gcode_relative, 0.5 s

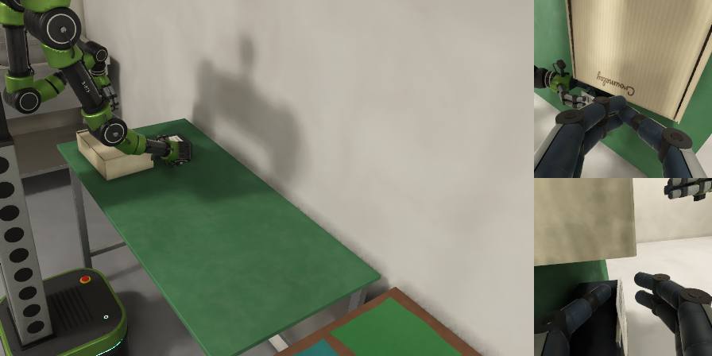R 516 56 79, 7 100 -1, 1 0 100, 26, tips 0 -22 145, 12 21 146, -12 21 147. L 390 245 198, 17 -50 -85, -6 85 -52, 0, tips 0 4 145, 12 -5 146, -12 -6 146. Base. Camera -262 -1655 1071, 54 66 -52, 81 -58 9

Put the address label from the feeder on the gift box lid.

T1 G91 G1 X0.4 Y0.1 Z-0.3 A0.1 B-0.4 C0.0 S17.6
T1 M100 (thumb) 0.0 3.5 -0.8
T1 M100 (index) 0.0 -4.1 0.0
T1 M100 (middle) 0.0 -4.9 0.1
T2 G91 G1 X0.0 Y0.0 Z0.0 A0.0 B0.0 C0.0 S0.5
